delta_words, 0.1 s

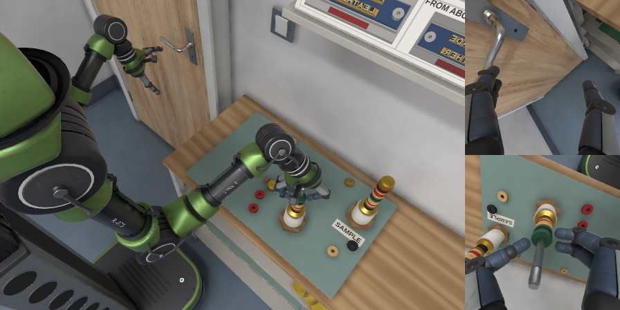R 170 800 393, 9 100 -2, -94 9 32, 34, tips 0 -26 129, 12 25 131, -12 25 131. L -282 778 883, 37 76 54, -3 59 -81, 126, tips 0 75 145, 12 -74 147, -12 -74 147. Base. Camera 1775, -2 83 56, 100 2 0

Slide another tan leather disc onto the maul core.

R left 1 up 4 near 1 tipaway 0 open 1t500499501i500501500m500501500 B500500500
